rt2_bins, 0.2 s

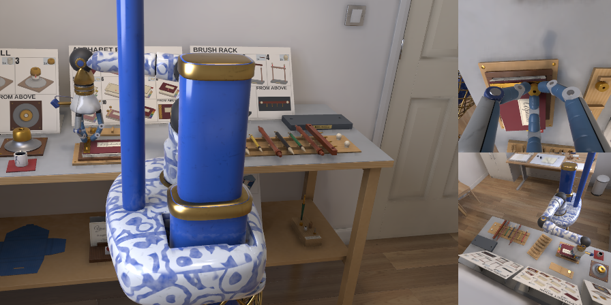R 472 267 851, 1 -1 -100, 84 -55 2, 15, tips 0 -16 145, 14 7 146, -13 6 146. Base. Camera -1033 200 1476, 88 -24 -41, -23 -97 6

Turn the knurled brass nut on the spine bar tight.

0 128 128 128 128 128 127 255 127 116 135 144 133 140 116 139 139 128 128 128
